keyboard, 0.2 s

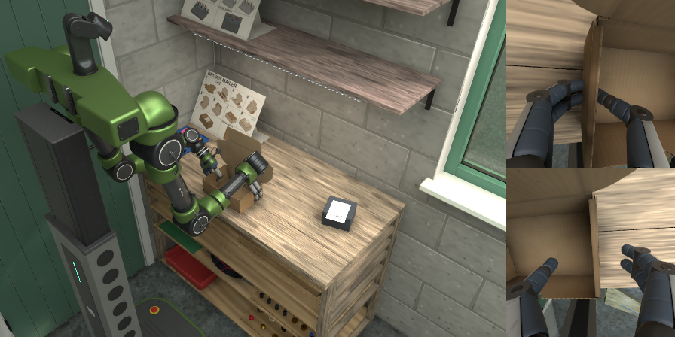R -22 1330 1503, 9 99 14, 75 3 -66, 93, tips 0 -58 145, 12 52 147, -12 52 147. L -167 1380 1649, 26 96 4, 71 -16 -68, 9, tips 0 11 140, 12 -16 144, -12 -16 144. Camera 2274, 0 62 78, 100 0 0

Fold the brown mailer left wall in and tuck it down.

R> r5 x3 thumb 0 1 0 L> x9
